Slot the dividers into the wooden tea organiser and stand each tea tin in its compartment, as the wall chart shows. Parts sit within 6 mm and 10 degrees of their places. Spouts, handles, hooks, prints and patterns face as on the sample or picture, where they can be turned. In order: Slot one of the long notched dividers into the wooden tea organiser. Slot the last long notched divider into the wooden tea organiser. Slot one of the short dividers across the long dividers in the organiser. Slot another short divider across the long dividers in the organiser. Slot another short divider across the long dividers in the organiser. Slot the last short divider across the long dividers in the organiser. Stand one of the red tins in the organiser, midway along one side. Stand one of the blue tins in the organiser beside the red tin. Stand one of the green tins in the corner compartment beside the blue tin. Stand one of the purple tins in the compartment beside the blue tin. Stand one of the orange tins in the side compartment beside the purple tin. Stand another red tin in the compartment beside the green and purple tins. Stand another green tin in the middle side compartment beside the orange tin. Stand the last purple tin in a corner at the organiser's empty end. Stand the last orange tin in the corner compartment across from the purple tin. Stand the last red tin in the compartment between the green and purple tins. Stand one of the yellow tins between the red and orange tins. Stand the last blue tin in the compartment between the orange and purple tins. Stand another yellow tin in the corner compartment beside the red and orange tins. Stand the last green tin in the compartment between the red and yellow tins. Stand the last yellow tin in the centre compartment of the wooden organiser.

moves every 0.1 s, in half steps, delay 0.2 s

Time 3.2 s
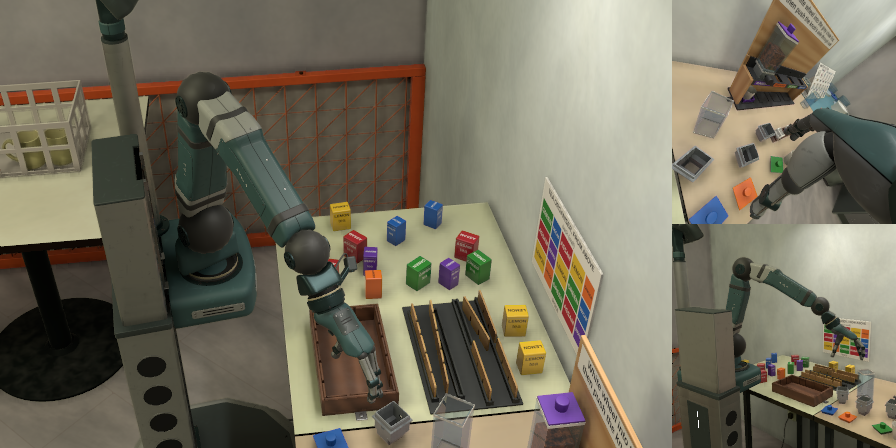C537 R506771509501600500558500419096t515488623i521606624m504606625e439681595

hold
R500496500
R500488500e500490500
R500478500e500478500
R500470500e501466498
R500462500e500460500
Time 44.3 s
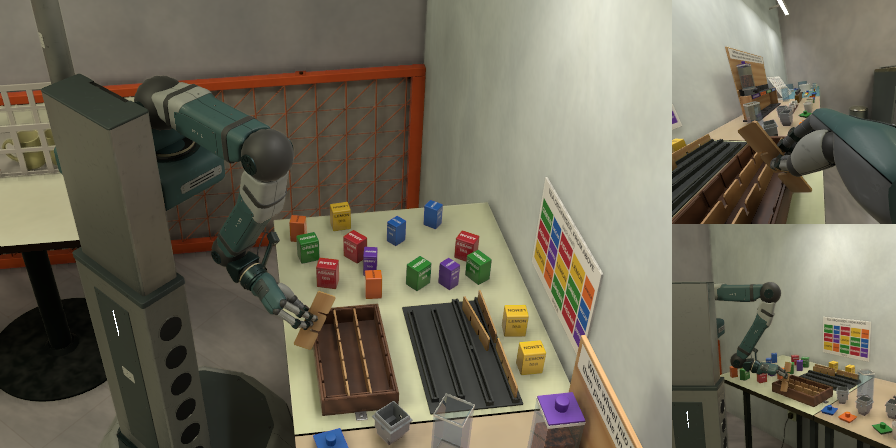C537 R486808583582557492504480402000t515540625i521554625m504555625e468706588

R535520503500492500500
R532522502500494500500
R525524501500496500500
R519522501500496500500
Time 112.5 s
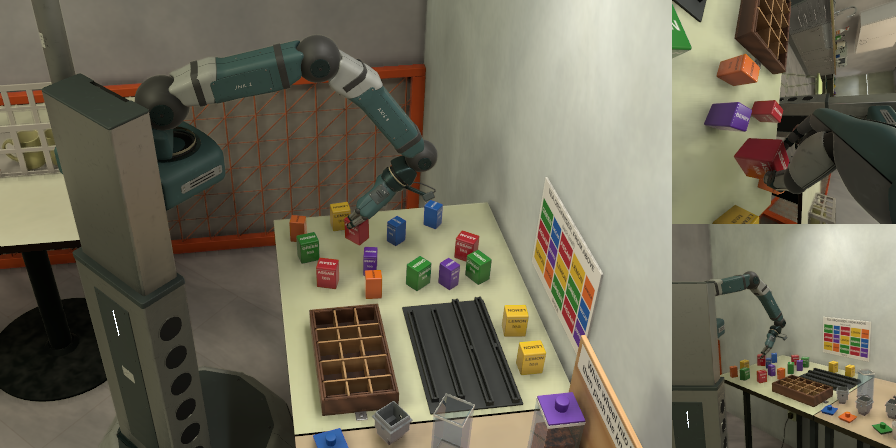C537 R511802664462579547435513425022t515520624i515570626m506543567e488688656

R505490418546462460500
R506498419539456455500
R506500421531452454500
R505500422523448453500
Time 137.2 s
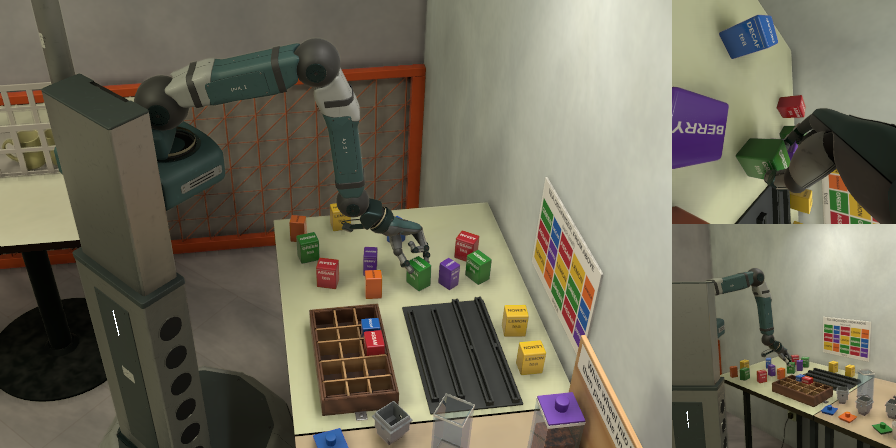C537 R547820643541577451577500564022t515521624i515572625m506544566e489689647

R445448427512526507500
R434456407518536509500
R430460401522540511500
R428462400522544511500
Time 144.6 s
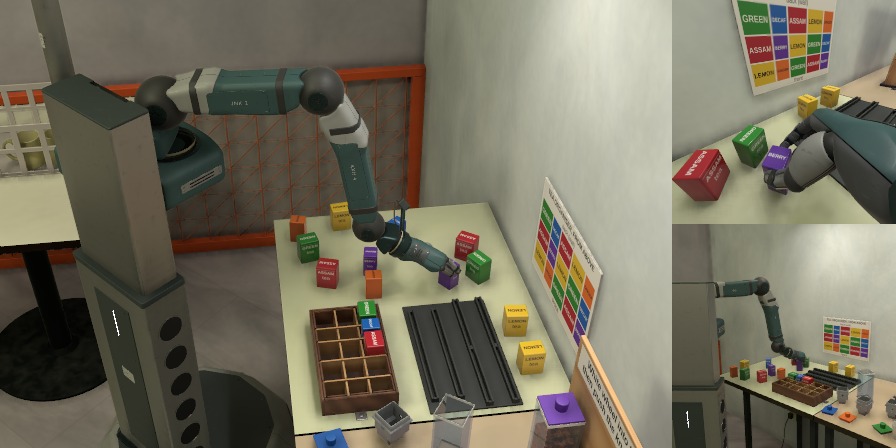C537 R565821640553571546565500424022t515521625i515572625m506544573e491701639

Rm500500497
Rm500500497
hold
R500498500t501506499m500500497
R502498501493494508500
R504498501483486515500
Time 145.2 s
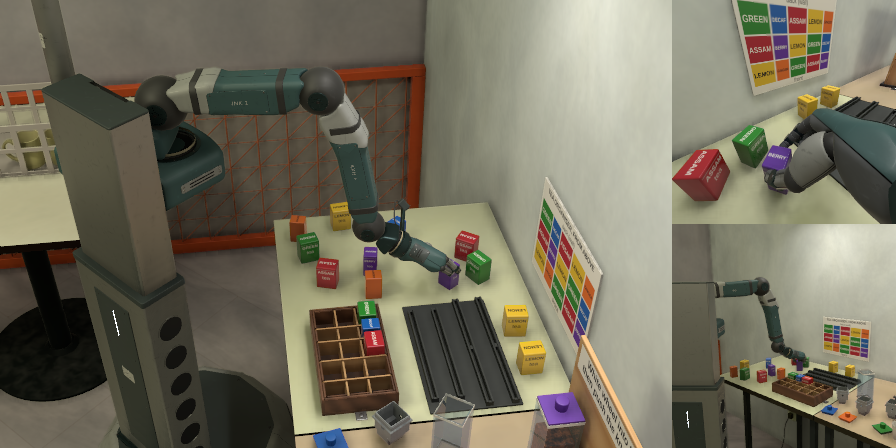C537 R565821640553571546565500424021t515522624i516572625m506544568e491701639

R506496502476478523500
R507496503469470529500
R507496503465464529500
R507496505464460525500
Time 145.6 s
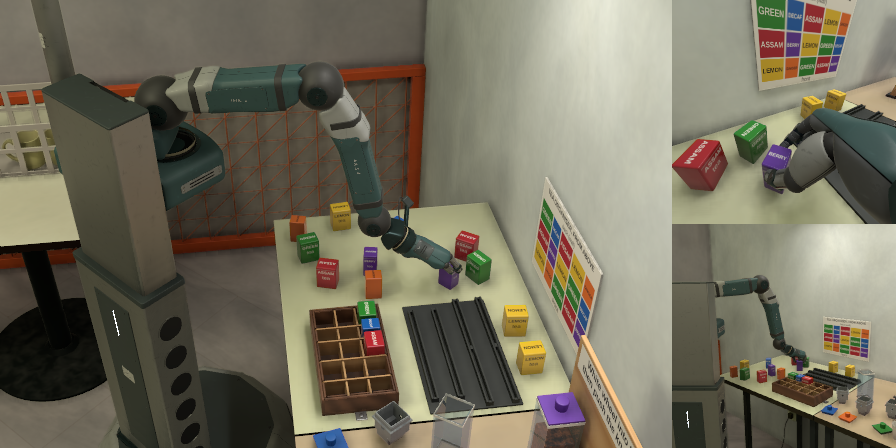C537 R565821640538583541574499433021t516522624i516572625m506544566e490696639

R505496504464458520500
R505498504465456518500
R504498506464454514500
R502500505466454510500
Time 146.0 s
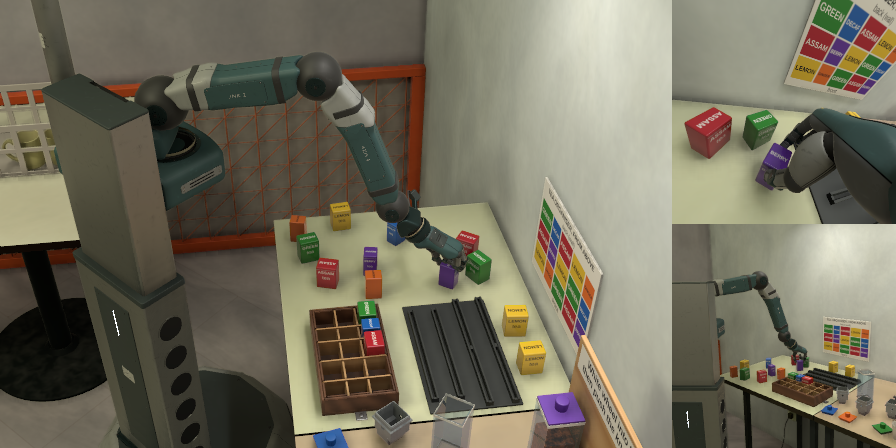C537 R566820641512596524591499459021t516522624i516572625m506544566e490693640

R502500507465454506500
R502500507466452504500
R500502506465452501500
R500502506465452497500
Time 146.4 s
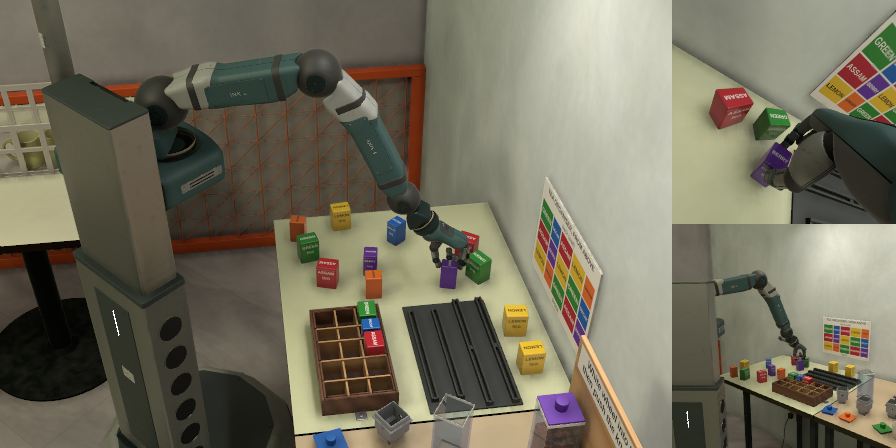C537 R566820641501600500600499493021t516522624i516572625m506544566e490693642

R497504507466454493500
R495504507465454490500
R496502505465456486500
R494502504464458483500
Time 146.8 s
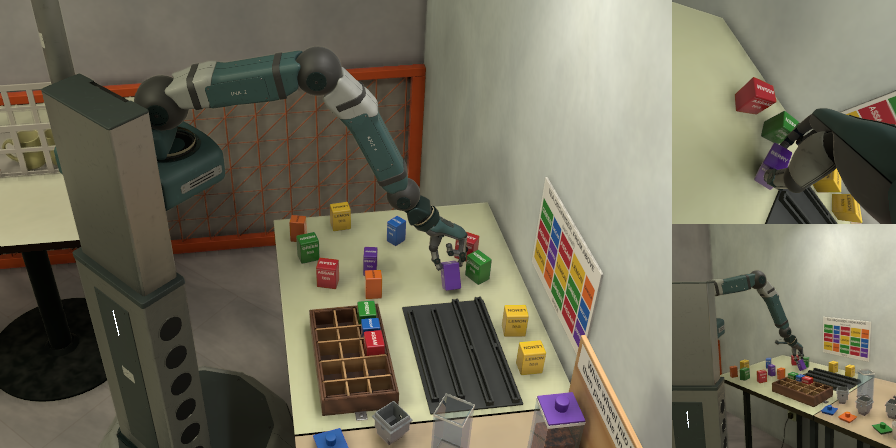C537 R566821641508597475596499529021t516522624i516572625m506544566e490693645

R491504505463460479500
R492504503463462474500
R492506503462466472500
R492500503462470470500
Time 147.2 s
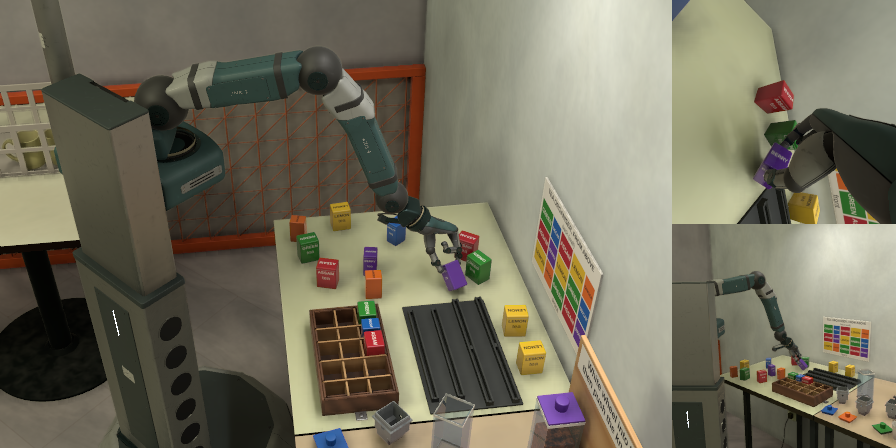C537 R565821642532584456582499557021t516522624i516572625m506544566e491695646

R495472502473480476500
R496440499484490485500
R494418493492496493500
R484412485499502497500
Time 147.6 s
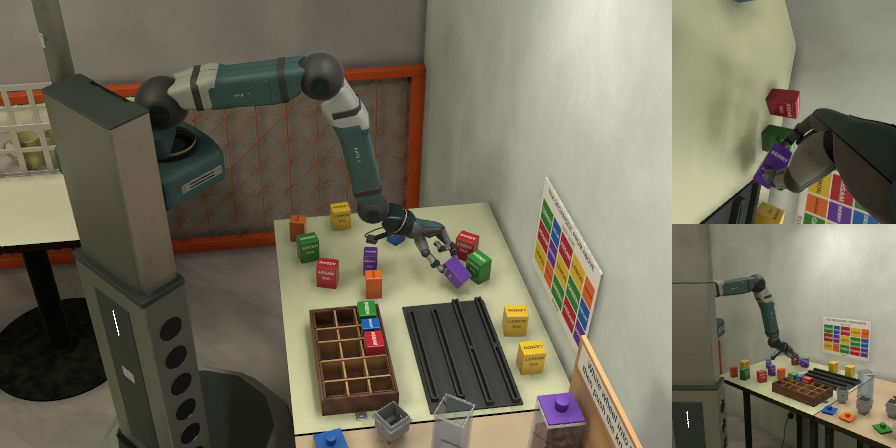C537 R565816642555564446570500572021t516522624i516572625m506544566e490694648

R459428462505510504500
R434452439510518508500
R419474423512524509500
R411488415512526509500
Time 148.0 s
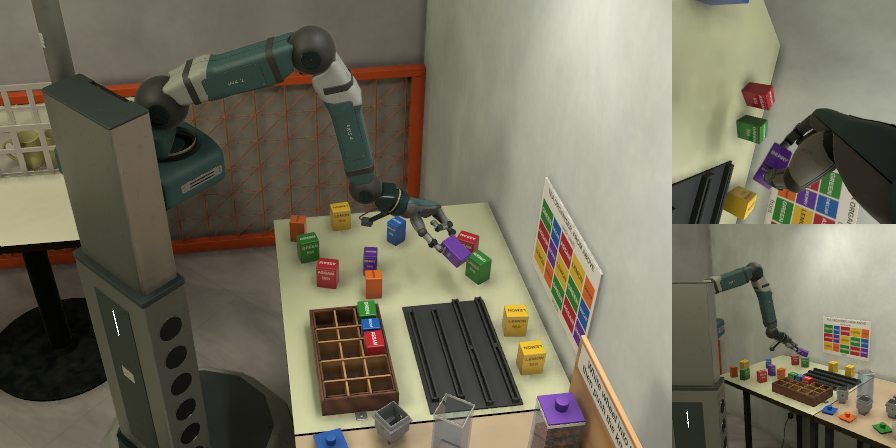C537 R558800637553564444572500569021t516522624i516572625m506544566e485677644

R408496412512528509500
R408498412514530508500
R406496411514532508500
R407496409514534508500
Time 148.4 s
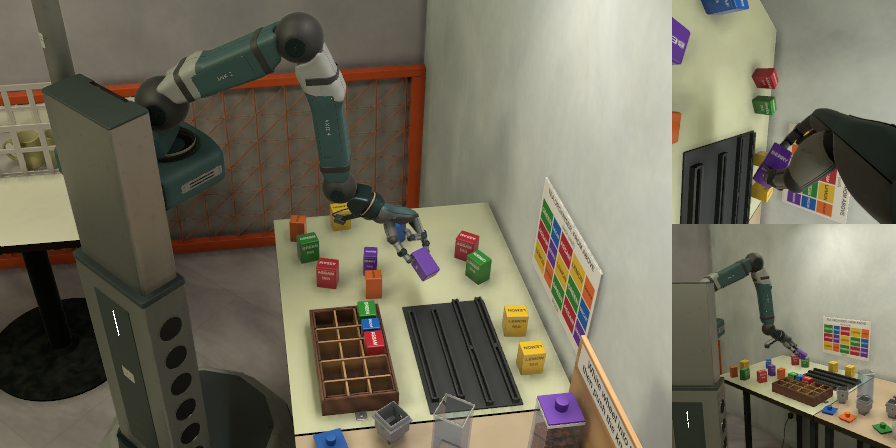C537 R539797620538572442584499554021t516522624i516572625m506544566e480669633

R407498409512536507500
R409496410512536507500
R415496417513534505500
R425500427511532504500
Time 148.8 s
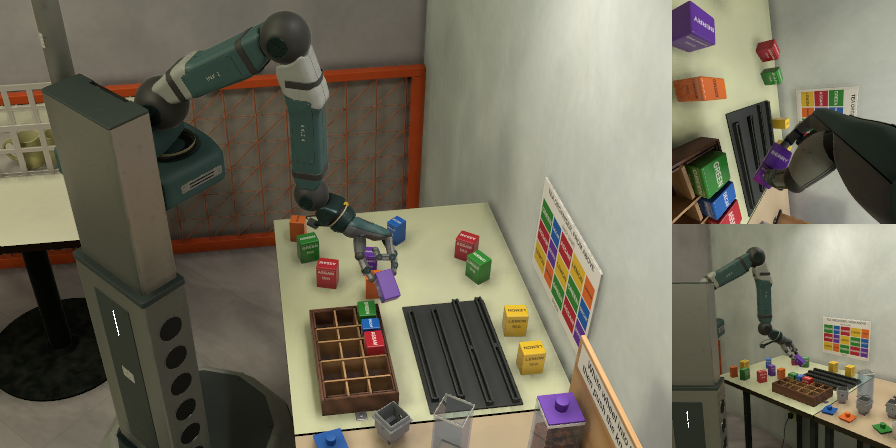C537 R518797602520580443595499531021t516522624i516572625m506544566e473664621

R451512450507522503500
R476522473
R490520487499504502500
R496512494
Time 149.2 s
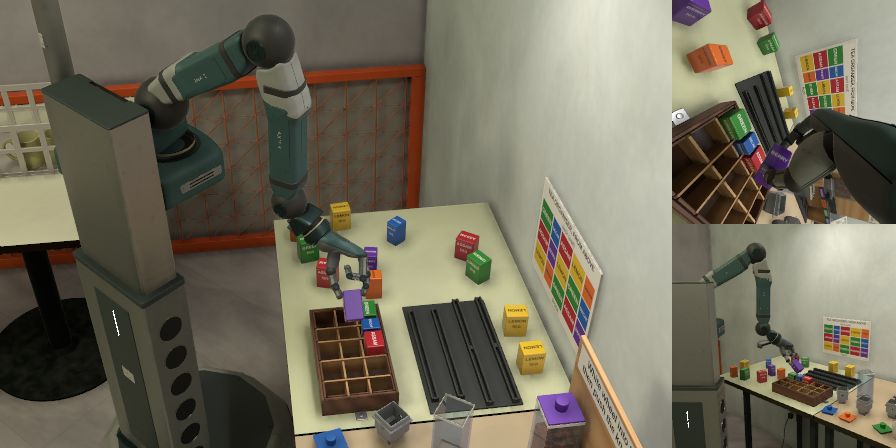C537 R504798590507584446599499512021t516522624i516572625m506544566e469664613

hold
hold
hold
R510490506503502499500
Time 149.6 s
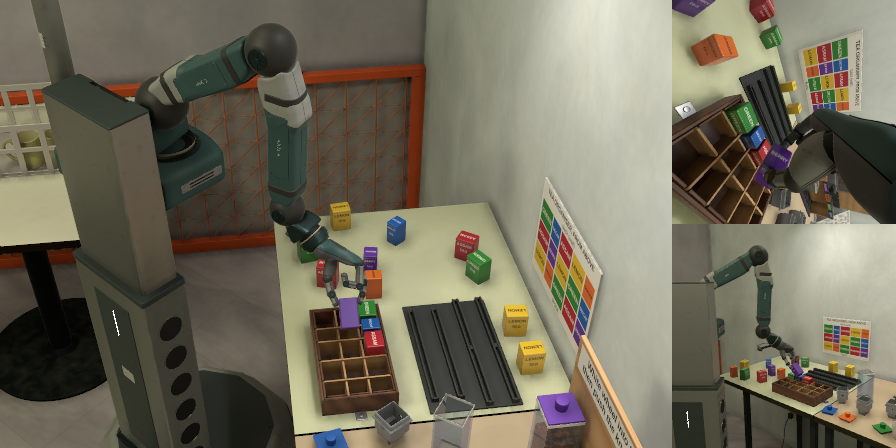C537 R504800589506584446599500511021t516522624i516572625m506544566e470666612

R527482513510504496500
R557486529520510493500
R584494542532514491500
R600498552539518489500
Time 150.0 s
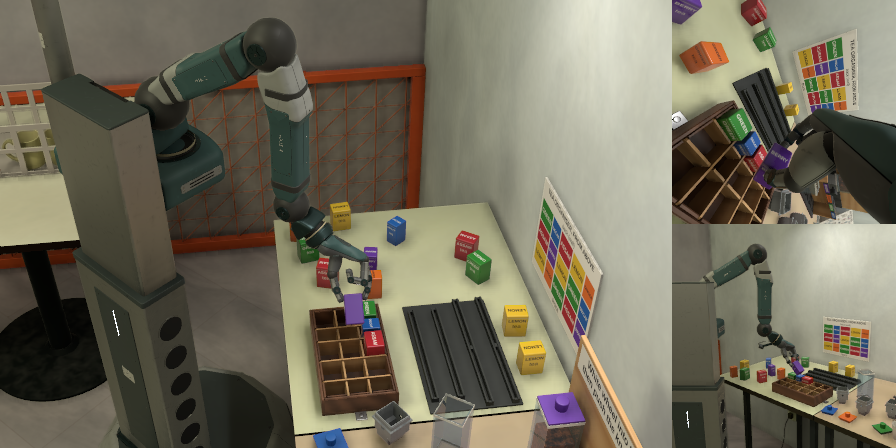C537 R510798592507588452600496508021t516522624i516572625m506544566e470663615

R600498561541522488500
R591496575543524489500
R579496587544526492500
R562498600546528492500
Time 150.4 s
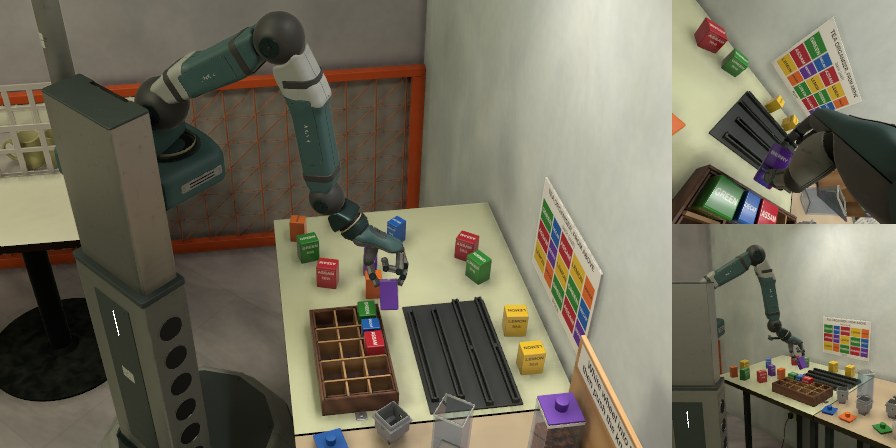C537 R531798605508597479599489489021t516522624i516572625m506544566e474664624

R543500608545528494500
R526510607542526497500
R516522601538522498500
R511542575527516498500
